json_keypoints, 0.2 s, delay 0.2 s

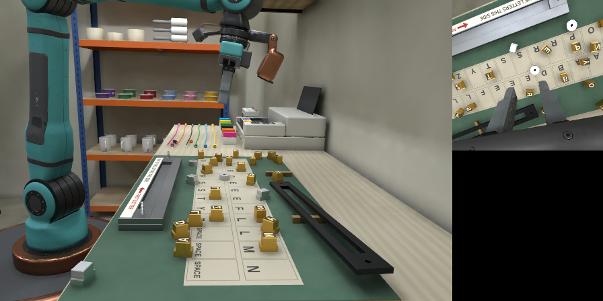R 616 -93 211, -14 -4 -99, -16 99 -2, 32. Camera 777 -855 263, -19 96 -22, 98 20 3
{"arm": {"points": [632.9, -88.0, 329.9, 619.9, -118.8, 211.8, 611.8, -67.3, 210.7]}}

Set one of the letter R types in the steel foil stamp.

{"arm": {"points": [674.3, -97.9, 216.0, 670.3, -124.7, 96.2, 673.5, -72.7, 95.8]}}
